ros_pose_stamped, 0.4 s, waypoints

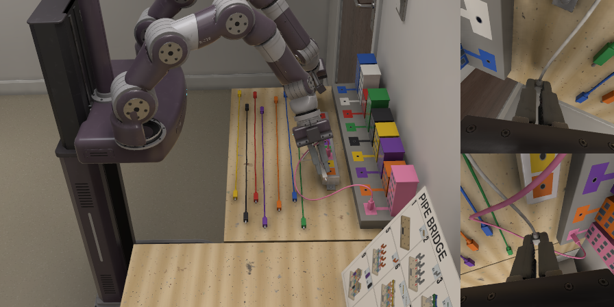R 523 -183 84, 27 -47 -84, 96 13 24, 11. L 538 271 60, 18 50 -84, -97 -7 -25, 11. Base. Camera 364 -1375 1049, -5 79 -61, 100 3 -5
right_pose: {position: {x: 0.5234, y: -0.1833, z: 0.0837}, orientation: {x: 0.656, y: 0.700, z: -0.084, w: 0.270}}
right_gripper: {position: 0.0107}
left_pose: {position: {x: 0.5378, y: 0.2713, z: 0.0597}, orientation: {x: -0.725, y: 0.630, z: 0.102, w: 0.259}}
left_gripper: {position: 0.0109}
base: {forward: 0.0000, left: 0.0000, turn_left: 0.000}

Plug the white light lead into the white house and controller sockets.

right_pose: {position: {x: 0.5231, y: -0.1281, z: 0.1269}, orientation: {x: 0.711, y: 0.658, z: 0.107, w: 0.224}}
right_gripper: {position: 0.0000}
left_pose: {position: {x: 0.5653, y: 0.2602, z: 0.0835}, orientation: {x: -0.785, y: 0.559, z: -0.081, w: 0.255}}
left_gripper: {position: 0.0000}
base: {forward: 0.0004, left: 0.0002, turn_left: 0.000}
